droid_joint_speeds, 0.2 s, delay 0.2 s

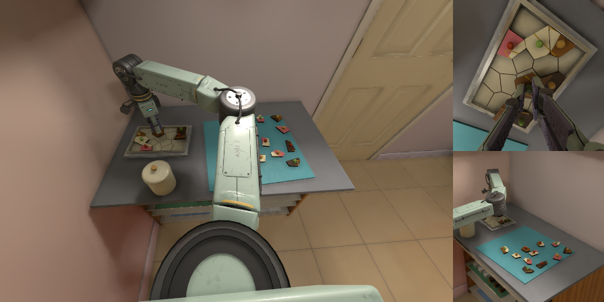R joints 15 97 -86 79 -84 95 -54, 764 253 70, 0 0 -100, 87 49 0, 11. Torso joints 498. Base. Camera 232 -5 542, 63 -4 -77, -7 -100 0

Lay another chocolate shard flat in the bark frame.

[0.00, -0.05, -0.05, 0.02, -0.04, -0.06, 0.01, 0.93, 0.000, 0.000, 0.000, 0.00]
